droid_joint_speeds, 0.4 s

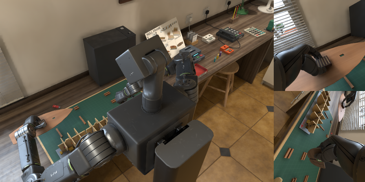R joints 75 52 -105 121 31 -56 15, 473 -168 168, 35 -42 -84, 47 85 -23, 0, tips 13 32 105, 20 45 106, 5 46 106, -8 36 48, -18 35 43. L joints 25 44 -26 82 66 -34 7, 620 289 173, 26 -42 -87, -96 1 -29, 28, tips 12 -19 105, 19 -60 105, 6 -60 105, -8 -36 47, -18 -35 42. Torso joints 808. Base. Camera -316 366 1135, 57 -46 -68, -63 -78 0

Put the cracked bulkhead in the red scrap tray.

[0.11, 0.25, -0.09, -0.28, 0.29, -0.14, -0.12, 1.00, 0.000, 0.000, 0.000, 0.000, 0.000, 0.000, 0.000, 0.000, 0.000, 0.000, 0.000, 0.000, 0.000, 0.000, 0.000, 0.00, 0.00, 0.00, 0.00, 0.00, 0.00, 0.00, 0.83, 0.000, 0.000, 0.000, 0.000, 0.000, 0.000, 0.000, 0.000, 0.000, 0.000, 0.000, 0.000, 0.000, 0.000, 0.000, 0.001, 0.000, 0.000, 0.000]
